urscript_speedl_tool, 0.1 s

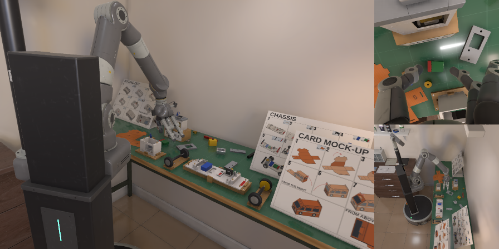R -93 470 1208, 14 99 10, 64 -2 -77, 65, tips 0 -45 176, 30 122 159, 0 43 178, -30 124 157. Base. Camera 539, 2 33 95, 100 -7 0

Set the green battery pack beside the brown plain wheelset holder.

speedl(in_tool([-0.015, -0.008, 0.099, 0.01, -0.01, -0.06]), a=5)
rq_move(146)
set_thumb([0.000, 0.000, 0.000])
set_index([0.000, 0.000, 0.000])
set_middle([0.000, 0.000, 0.000])
set_ring([0.000, 0.000, 0.000])
set_base([0.000, 0.000, 0.00])
